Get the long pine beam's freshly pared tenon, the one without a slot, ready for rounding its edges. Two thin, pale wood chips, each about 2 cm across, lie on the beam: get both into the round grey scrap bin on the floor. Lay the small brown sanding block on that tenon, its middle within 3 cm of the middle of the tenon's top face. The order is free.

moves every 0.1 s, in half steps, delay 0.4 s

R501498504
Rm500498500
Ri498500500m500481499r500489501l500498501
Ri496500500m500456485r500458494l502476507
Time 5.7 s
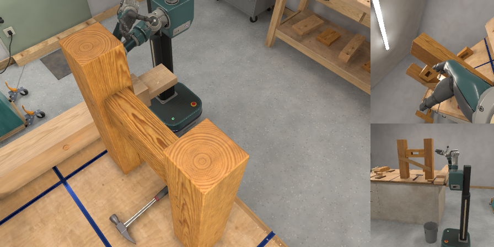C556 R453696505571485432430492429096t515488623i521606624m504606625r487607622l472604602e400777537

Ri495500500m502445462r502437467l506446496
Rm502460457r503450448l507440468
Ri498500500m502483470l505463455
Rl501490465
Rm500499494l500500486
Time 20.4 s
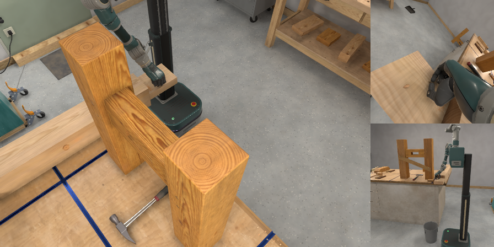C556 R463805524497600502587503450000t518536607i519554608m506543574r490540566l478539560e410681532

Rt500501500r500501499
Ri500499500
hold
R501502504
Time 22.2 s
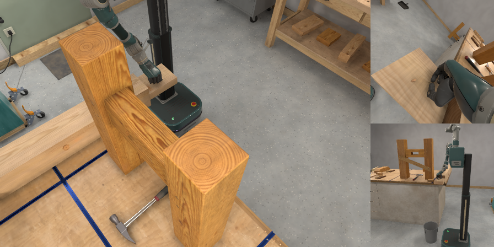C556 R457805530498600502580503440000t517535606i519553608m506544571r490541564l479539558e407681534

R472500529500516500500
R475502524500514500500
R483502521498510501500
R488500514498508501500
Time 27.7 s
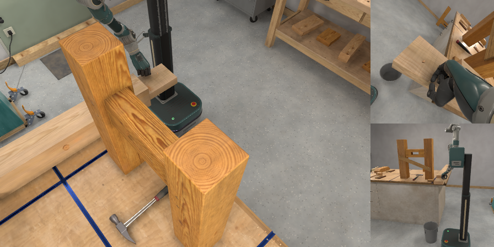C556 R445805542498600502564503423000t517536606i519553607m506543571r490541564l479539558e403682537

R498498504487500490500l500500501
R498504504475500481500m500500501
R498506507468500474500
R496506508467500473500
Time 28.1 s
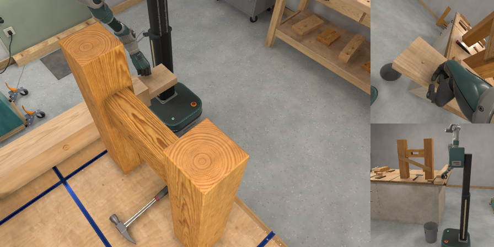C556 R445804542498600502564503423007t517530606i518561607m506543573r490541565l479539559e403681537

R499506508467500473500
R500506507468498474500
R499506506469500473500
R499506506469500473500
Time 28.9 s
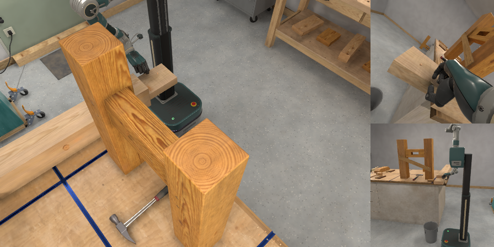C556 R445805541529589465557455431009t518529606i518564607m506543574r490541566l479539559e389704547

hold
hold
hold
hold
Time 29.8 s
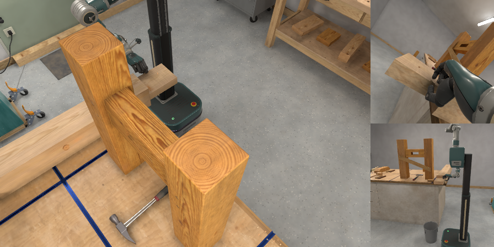C556 R445805541542577451549436441009t518529606i518564607m506543574r490541566l479539559e386713552

R503502500
R503506500
R501508502
R501506502
R501506502
R501506502
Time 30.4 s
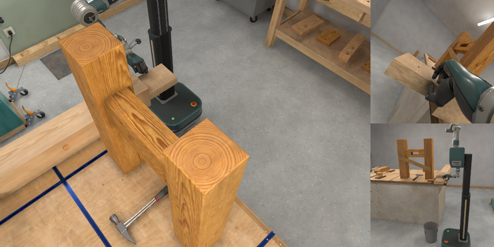C556 R445806541541577451549436441009t518529606i518564607m506543574r490541566l479539559e385714552

R501498502
Ri500500501
R503498500
hold
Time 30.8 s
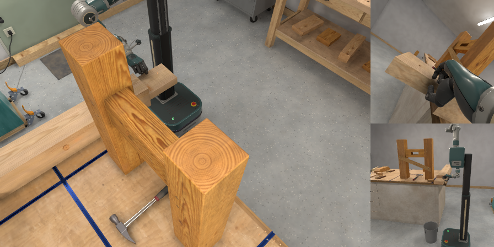C556 R445807541542576451549435441010t518529606i518564607m506543574r490541566l479539559e385715553

hold
hold
R502492503
R502486506
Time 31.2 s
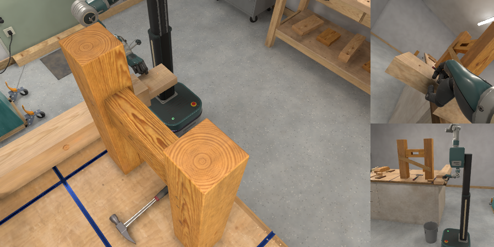C556 R445807541541577451549436441010t518529606i518564608m506543574r490541566l479539559e385714552

R500484507
R502488506
hold
hold
hold
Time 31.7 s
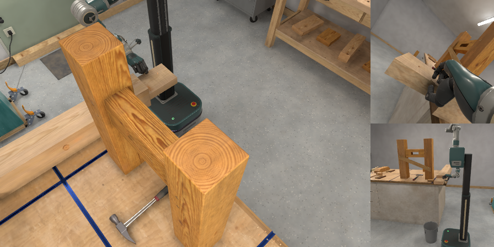C556 R445805541541577451549436441010t518529606i518565608m506543574r490541566l479539559e386713551

hold
R503500500
R504500499
R505498496
R505498496
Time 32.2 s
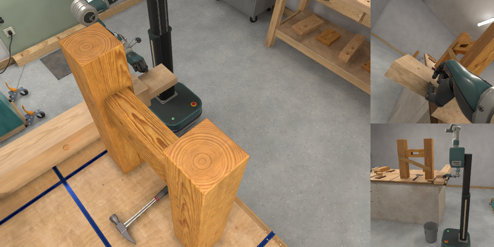C556 R445804542541577451549436441010t518529606i518565608m506543574r490541566l479539559e386712551

R505498496
R506500498
R506500498
hold
R501500502
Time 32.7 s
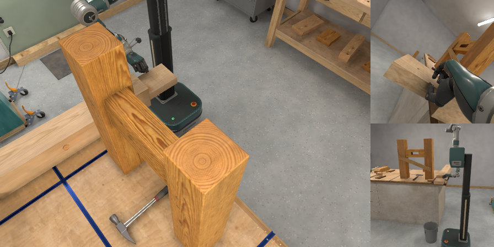C556 R446804541541577451549436441010t518529606i518565608m506543574r490541566l479539559e386712551

hold
hold
hold
hold
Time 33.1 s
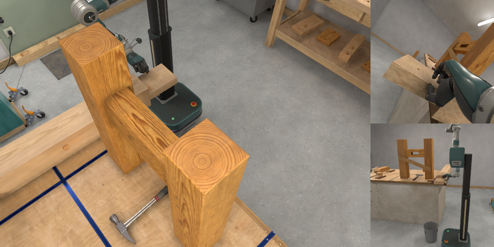C556 R446804540541577451549436441010t518529606i518565608m506543574r490541566l479539559e386712551

hold
R501498502
R503496500
R503494500
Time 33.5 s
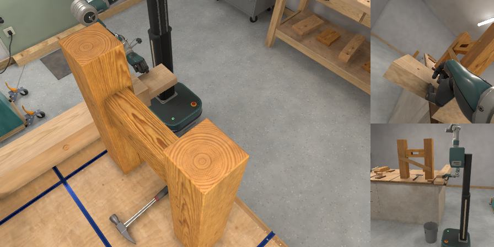C556 R446804540542577451549436441010t518529606i518565608m506543574r490541566l479539559e386712551

R503492498
R505490496t500501500
R506492495
R508492497
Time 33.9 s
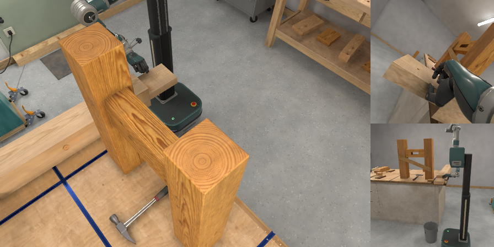C556 R446804540541577451549436441010t518529606i518565608m506543574r490541566l479539559e386712551

R508494497
R506494495
R506496495
R506496495
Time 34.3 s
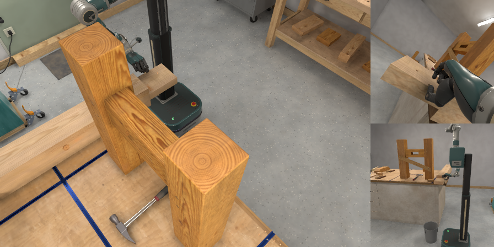C556 R447802540541577451549436441010t518530606i518565608m506543574r490541566l479539559e386710550

R506492495
R505488496501500502500
R503492500509500508500
R500496503518500517500
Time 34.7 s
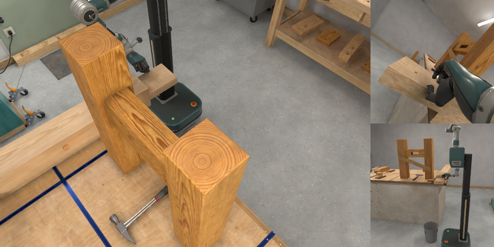C556 R448801539541577451549436441009t518530606i518565608m506543574r490541566l479539559e387709549

R500498503524500522500
R497500502528500524500
R497500502531500524500
R497500502531500524500
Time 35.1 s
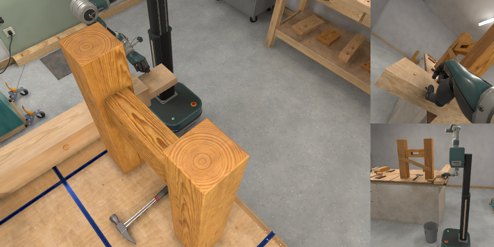C556 R448800538539580454551440439009t518530606i518565608m506543574r490541566l479539559e389704547

R497500502529500525500
R497502502529500525500
R497502502529500525500
R498500504528500524500
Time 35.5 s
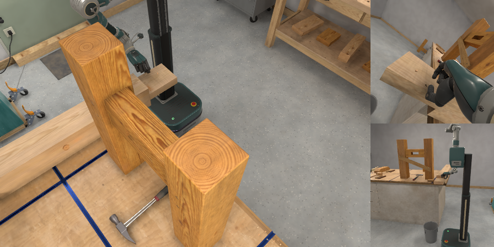C556 R447801539525592471559462429009t518530606i518565608m506543574r490541566l479539559e394692541

R498500504526500521500
R500500503521500517500
R500500503
R501500504504500505500
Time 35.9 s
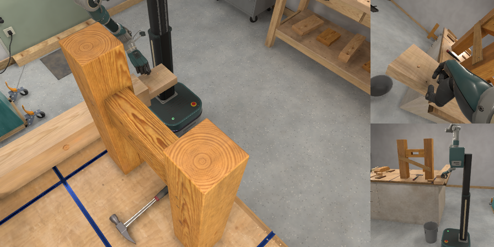C556 R445801540508599491564488424009t518530606i518565608m506543574r490541566l479539559e401682538

hold
R501498502500500500500
R501498502
hold
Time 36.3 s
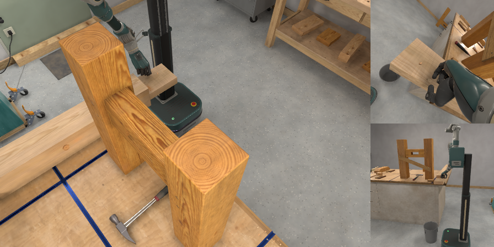C556 R445802540498600502564503424009t518530606i518565608m506543574r490541566l479539559e404678537

hold
hold
hold
R501500504
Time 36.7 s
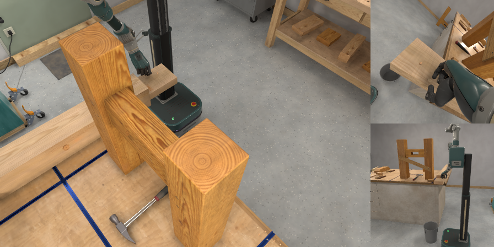C556 R445802541498600503564504424009t518530606i518565608m506543574r490541566l479539559e404678537

hold
hold
R500500503
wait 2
R504500502499498498500
R507502500494496495500
R509504498491494492500e491516502
R509504498490492493500
R508506501492494493500
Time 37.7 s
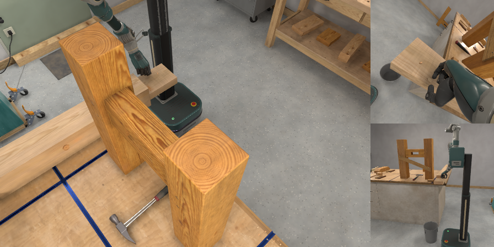C556 R444802541498600503564503424009t518530606i518565608m506543574r490541566l479539559e404678537

R506508501
R501510502
R500510503
R501508504
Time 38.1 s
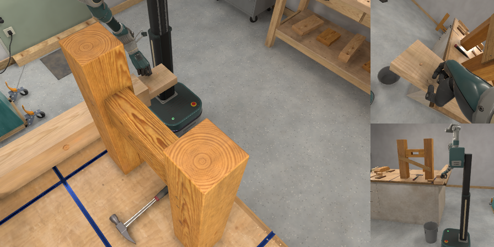C556 R446803540502600497568496427009t518530606i518565608m506543574r490541566l479539559e402681538

R502508503
R502510503
R501510502
R501498502
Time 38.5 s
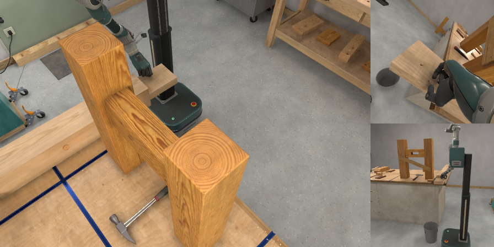C556 R446805540504600496568495427009t518530606i518565608m506543574r490541566l479539559e400684538

hold
Rt500499501
hold
hold
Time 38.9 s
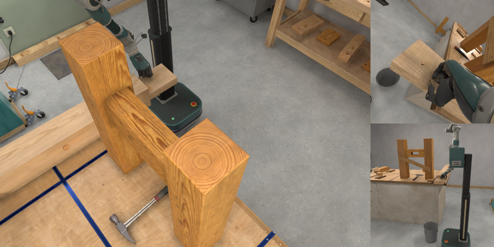C556 R446805540504600496568494427009t517530605i518564607m506543574r490541566l479539559e400685539

hold
Rt500505500i500495500
hold
R501500502t500504500i500495500
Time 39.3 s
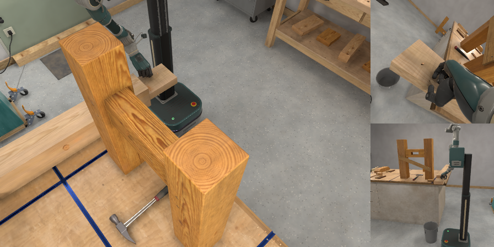C556 R446805540504600496568495427009t517530606i518565608m506543574r490541566l479539559e400684539

R503500500i501495500
R503502500t500501500i501495500
Rt500501500i501495500
R501504502t500502500i500495500
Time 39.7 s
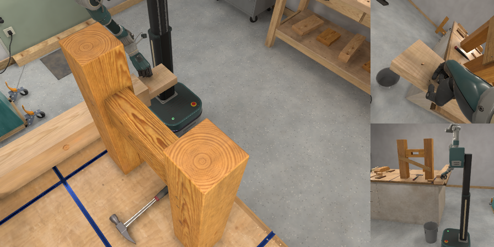C556 R446805540504600496568495427003t517534606i518560608m506543574r490541566l479539559e400684539

Rt500503500i500496500
Rt501500500i500499500
Ri500499499m500500498r500500498l500500498
Rm500500497r500500497
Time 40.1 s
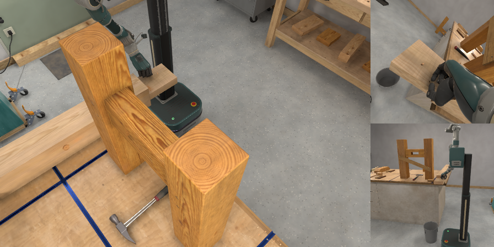C556 R447805539504600496568495427000t517535606i519555608m506543574r490541566l479539559e400684539

Rt500501500l500500498
Rm500500498r500500498l500501498
hold
hold
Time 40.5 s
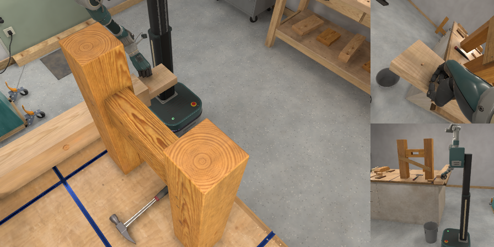C556 R447805539504600496568494427000t518535606i519553607m506543573r490541565l479539558e400684539

hold
R501498502
R501494502
R503488500
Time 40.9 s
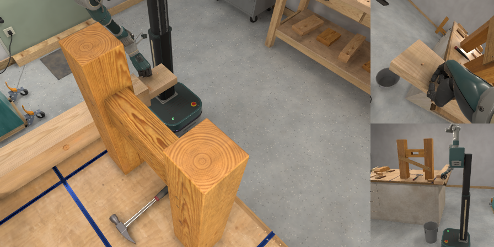C556 R447805539504600496568494427000t518535606i519554607m507543570r490541562l478540556e400685539

R506482498t500502499i500499500m500500499r499500499
R508476497
R508476494
R508476494
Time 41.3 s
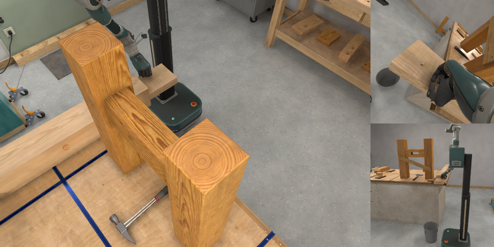C556 R446805539504600496568495427000t517535606i519553607m507543570r490541562l478540556e400683538

R508480494
R506486498t500503499
hold
hold
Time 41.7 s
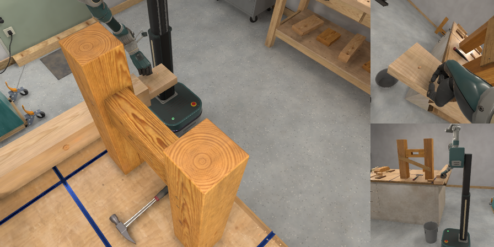C556 R448800538504600496568495427000t517535606i519553608m507544569r490541561l478540556e403678538

hold
R514484499499500498500
R535468493496502495500
R569462488493504488500i500498499e504492499
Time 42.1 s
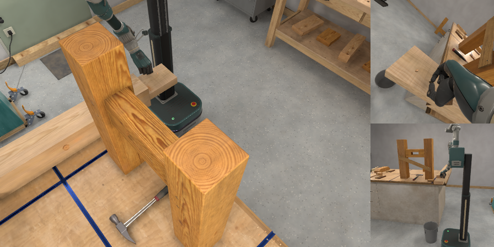C556 R449798537504600496568495427000t517536606i519553607m507543569r490541561l478540556e404676538

R597470482489506483500e490526497
R611480478488508481500e473558498
R611486478491508482500e464580502
R595490483493506485500
